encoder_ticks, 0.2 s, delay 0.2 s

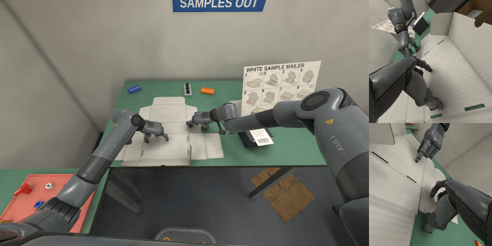R joints 80 34 -128 69 43 22 35, 644 -39 5, 21 13 -97, 18 97 17, 27, tips 18 17 107, 27 78 109, 6 44 75, -13 40 67. L joints 12 27 -18 100 56 -73 -53, 546 163 19, 11 1 -99, -27 96 -2, 57, tips 17 4 123, 28 -95 125, 6 -44 75, -13 -40 67. Torso joints 678. Base. Head 3 50. Camera 136 3 649, 64 3 -77, 5 -100 0
2962,2439,595,2831,2537,2302,2446,27,18,17,107,27,78,109,6,44,75,-13,40,67,2190,2358,1849,3186,2687,1215,1441,57,17,4,123,28,-95,125,6,-44,75,-13,-40,67,678,0,0,2048,2081,2616

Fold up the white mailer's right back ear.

2937,2487,669,2873,2545,2327,2403,27,18,17,108,27,78,109,6,44,75,-13,41,67,2193,2358,1842,3177,2681,1214,1440,57,17,3,124,28,-96,125,6,-44,75,-13,-40,67,678,0,0,2047,2080,2616
